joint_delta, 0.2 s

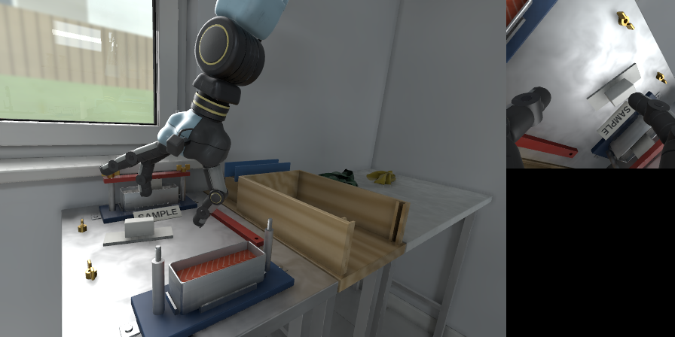R joints 3 38 8 120 2 1 -22, 711 56 976, 36 9 -93, 85 37 37, 93, tips 0 -60 176, 30 124 157, 0 56 178, -30 124 157. Torso joints 632. Camera 345 354 1147, 53 -82 -21, -83 -56 7

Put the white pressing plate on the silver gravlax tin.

R406524407442452528462500t500500500i500500500m500501500r500500500
